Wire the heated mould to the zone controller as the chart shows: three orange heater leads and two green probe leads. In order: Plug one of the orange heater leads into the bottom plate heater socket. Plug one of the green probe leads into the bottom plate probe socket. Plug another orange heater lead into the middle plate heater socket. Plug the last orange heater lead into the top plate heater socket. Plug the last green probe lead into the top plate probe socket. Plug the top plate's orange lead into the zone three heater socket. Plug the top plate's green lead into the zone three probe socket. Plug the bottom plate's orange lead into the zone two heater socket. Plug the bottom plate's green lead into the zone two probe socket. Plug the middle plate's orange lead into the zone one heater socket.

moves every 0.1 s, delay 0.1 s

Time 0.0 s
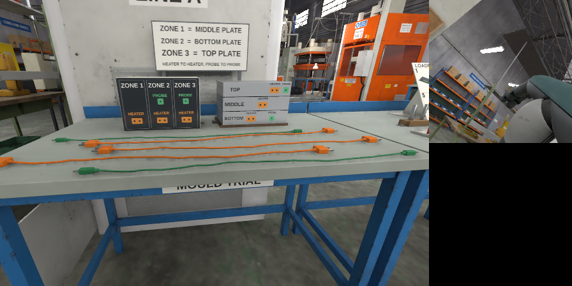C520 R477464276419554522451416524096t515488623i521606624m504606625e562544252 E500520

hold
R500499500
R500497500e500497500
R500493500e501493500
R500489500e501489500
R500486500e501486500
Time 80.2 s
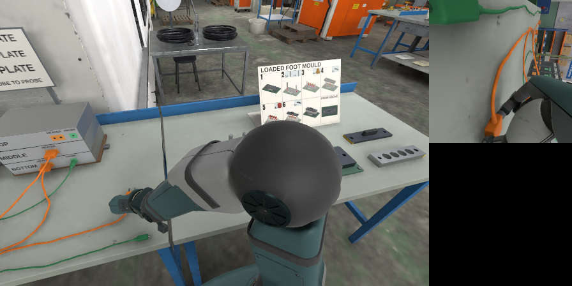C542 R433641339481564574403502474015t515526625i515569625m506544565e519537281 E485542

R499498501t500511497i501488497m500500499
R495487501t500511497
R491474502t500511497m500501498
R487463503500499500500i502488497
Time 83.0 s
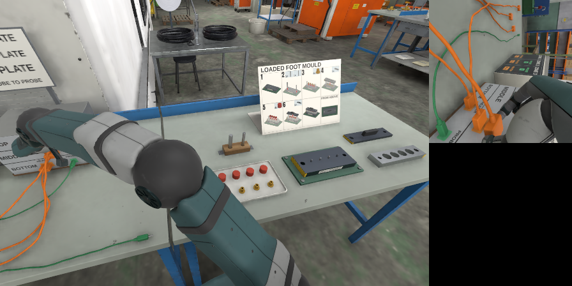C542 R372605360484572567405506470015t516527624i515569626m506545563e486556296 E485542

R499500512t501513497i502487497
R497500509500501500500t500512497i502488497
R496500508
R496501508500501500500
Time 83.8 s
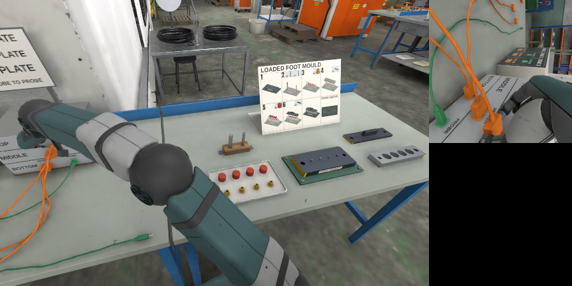C542 R370605367487573567404508472015t518527624i515568625m506545563e482562300 E485542

Rt499522493i503480494
Rt499528490i504473491
R500500504t501538483i506464483
R500500506t501539482i507462482
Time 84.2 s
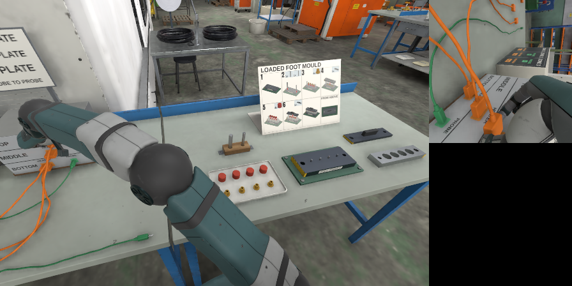C542 R370605367487573567404508472014t517527624i515568625m506545563e482562301 E485542

R500500509500501500500
R499500510
R499501510500501500500
R500501509
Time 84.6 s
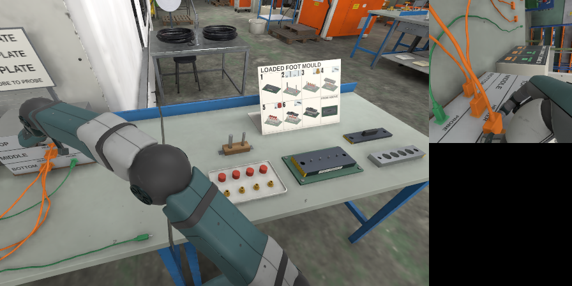C542 R370605369488573567404508473013t518528624i516568625m506545563e481563301 E485542

R499501510
R499501511
R499501512501501500500
R499501513t501539482
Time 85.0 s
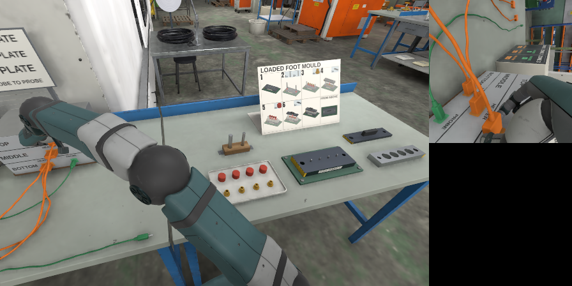C542 R370605370488573567404509473014t519527624i517567625m506545563e480564303 E485542

R499502511500501501500
hold
hold
R500502502
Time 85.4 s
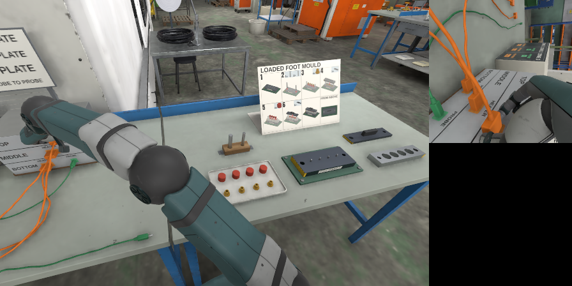C542 R369605371488573567404508474013t520528624i517567625m506545563e479565303 E485542

R500502498500499500500
R500502498
R500501499
hold
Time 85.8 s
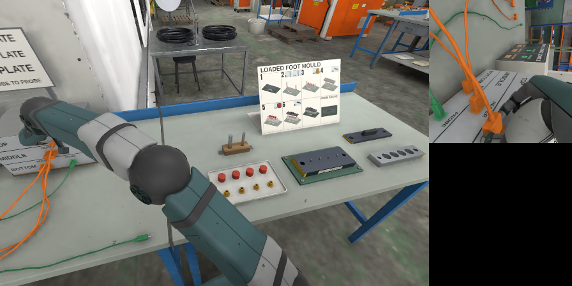C542 R370605370488573567404508473014t519528624i516567625m506545563e480564302 E485542

R500501499
hold
Rt502531488i505471488
R500501500t500511497i501489497
R499500501t501499500i501501500
R500500501t501497500i501503500
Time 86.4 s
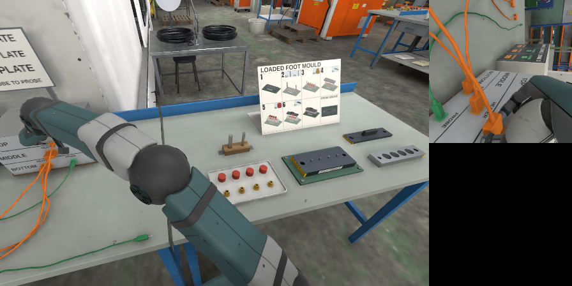C542 R370605370488573567404508473015t518526624i515568625m506545563e480564302 E485542

R500499500t501496499i501505500
R501493495t498491499i500510500m500499505
R502487490500499500500i500507501m500498507
R503482486500498500500t498496500i500502500m500498508
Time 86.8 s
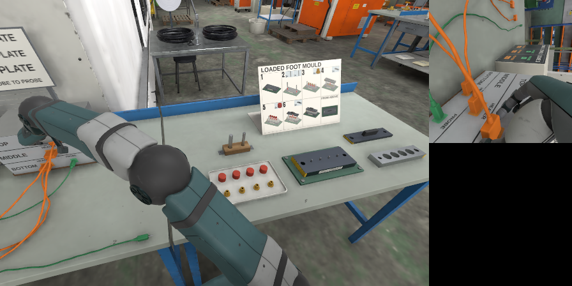C542 R370603369487573567404508473026t518519624i515576625m506544565e481564301 E485542

R504480484500498500500t498500500i500499500m500500506
R505471477500497500500t499501501m500501504
R507462470500496500500
R506465473500497500500m500500502
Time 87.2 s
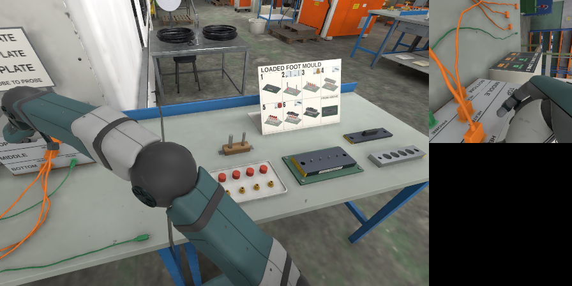C542 R371593361485573567405508470028t516517624i515576625m506544573e484559298 E485542

R505475481500498500500
R503482486500498500500
R503483487
R503489491500499500500
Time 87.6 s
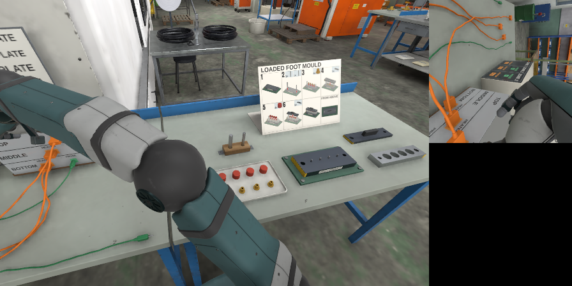C542 R373583353482573566406508466027t516517625i515576625m506544574e488554293 E485542

hold
hold
hold
B496500500
B483500500
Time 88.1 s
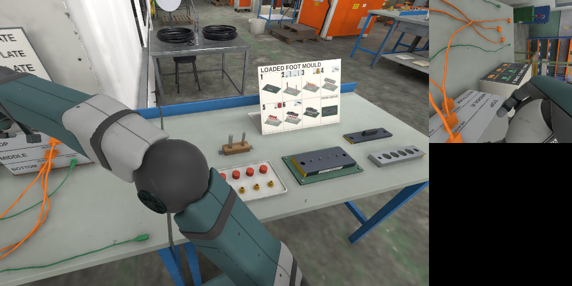C542 R374581351482573566406508466027t516517625i515576625m506544574e489553292 E485542

B469500500
R501498496500500500500 B461500500
B467500500
B481500500
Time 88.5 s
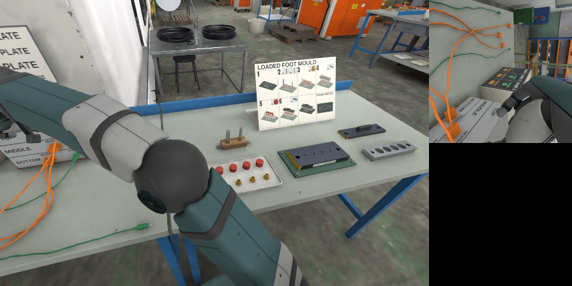C542 R374581351482573566406508466027t516517625i515576625m506544574e488553293 E485542

hold
hold
hold
hold
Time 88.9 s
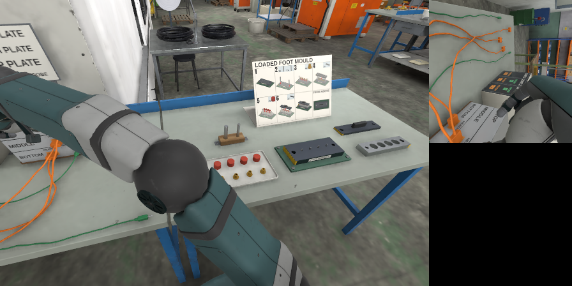C542 R374581351482573566406508466027t516517625i515576625m506544574e489553292 E485542

hold
hold
R514508496493506503500
R529516491486514505500
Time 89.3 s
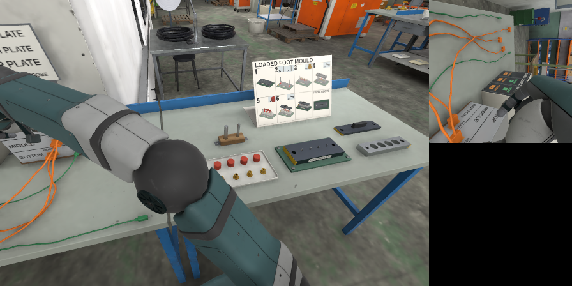C542 R374581351482573566406508466027t516517625i515576625m506544574e489553292 E485542

R543522487480520507500
R548526486477523509500
R552530485476525510500
R553531483476526510500
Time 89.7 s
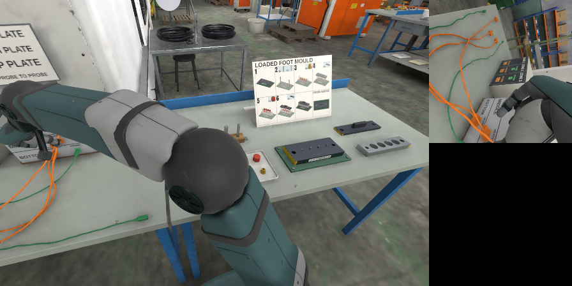C542 R389590346489586549401493490027t516517625i515576625m506544574e503543287 E485542

R553531483475526509500
R553532483475527509500
R553532483476527510500
R554532482477527510500
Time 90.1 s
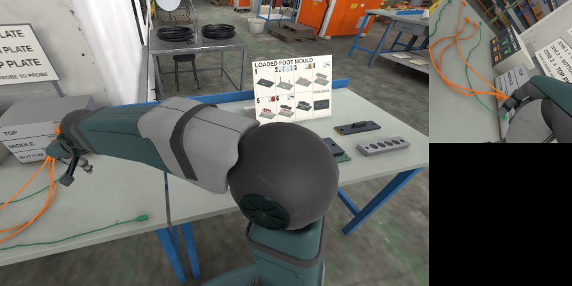C542 R411603338488597521407482532027t516517625i515576625m506544574e520536279 E485542

R553532482477527510500
R553532481477528510500
R552532481478528510500
R551531481479527510500
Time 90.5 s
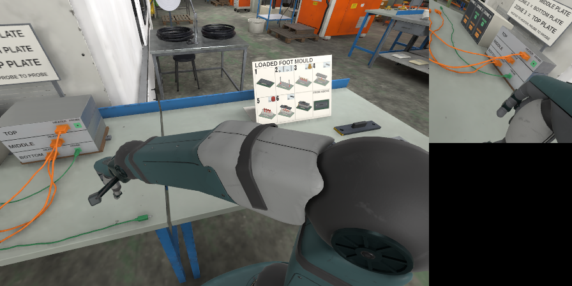C542 R432616329476597496430486570027t516517625i515576625m506544574e536534271 E485542

R545528483482524509500
R537523485485520508500
R522514491491512504500
hold
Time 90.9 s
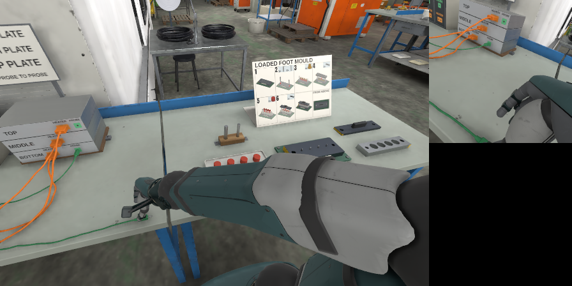C542 R450628321459589482459499591027t516517625i515576625m506544574e547535263 E485542

hold
hold
R500499501500500500500
hold
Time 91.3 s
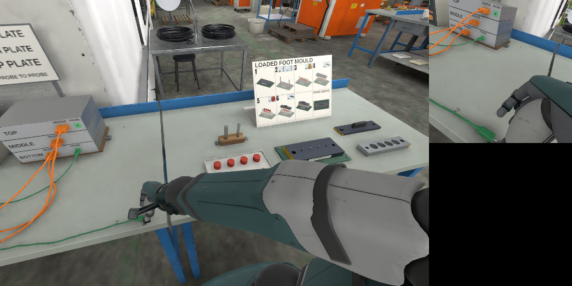C542 R452629320457588481462502593027t516517625i515576625m506544574e548536262 E485542

R498503501t500505500i500496500
R496509503500499499500
R492515505t500505499i500496500
R490518506501499499500t500504499i500496500
R490518504501498499500t500509498i501492499m500500499
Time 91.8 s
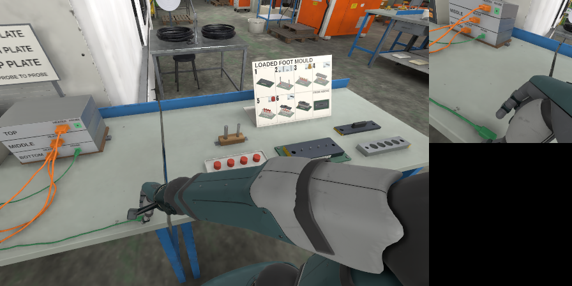C542 R450632321458589480462502592021t516522624i515572625m506544574e544535265 E485542

R492516501t499501500i499498500m499500500
R494513499500499500500t500512497i501487497m500500498
R496511498500499500500t499497501i499502501m500500501
R497507498m500500501
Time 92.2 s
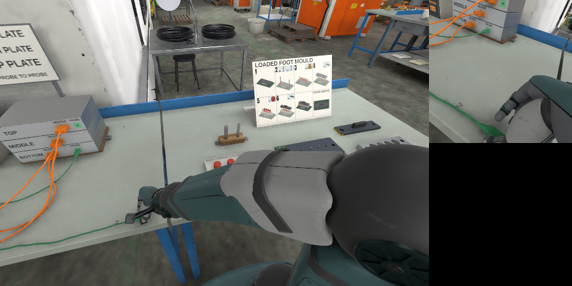C542 R447639322459589480460502591011t515529623i516565624m506543574e537534270 E485542

hold
hold
R500501500500500500500i500504500
hold
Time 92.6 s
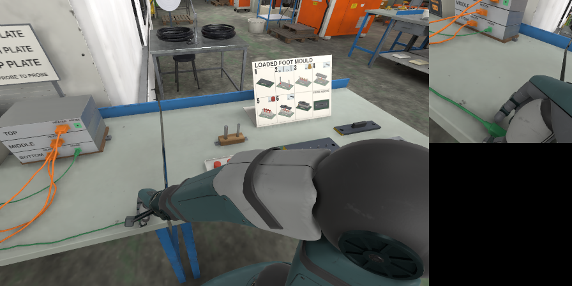C542 R446640322459589480459502591015t515525624i515567625m506543574e535534272 E485542

Rt501505500i500497500
Ri499497500
Rt500505500i499496500
Rt500504500i500496500
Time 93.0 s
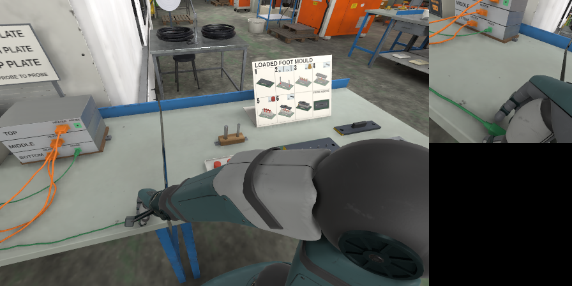C542 R446640322459589480459502591012t515528624i515567625m506543574e535534271 E485542

Rt500503500i500495500
Rt500503500i500495500
Rt500504500i501495500
Ri501495500
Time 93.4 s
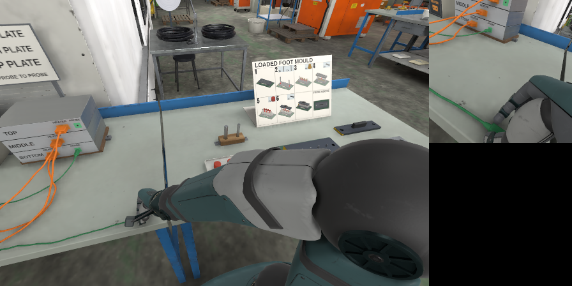C542 R446640322459589480459501591006t515532624i515563626m506543574e535534271 E485542

Rt500504500i501494500
Rt500501499i500497499
Rt500505498i500494497m500500497
Rt500506498
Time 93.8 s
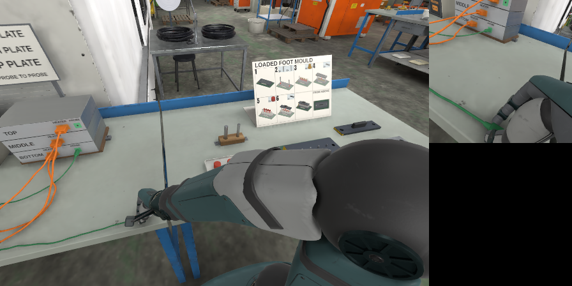C542 R446640322459589480459502591002t515534625i516560626m506543574e535534271 E485542

Rt501507498i501494498m500500497
Rt500506499m500500497
Rm500500497
Rm500500497
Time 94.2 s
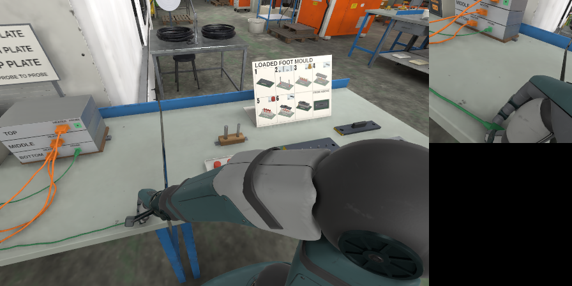C542 R446641322459589480459502591001t516535624i516559625m506544571e535534271 E485542

hold
R498501503502497497500t500506498m500500497
R495500509505492492500
R492500514507486487500m500500497
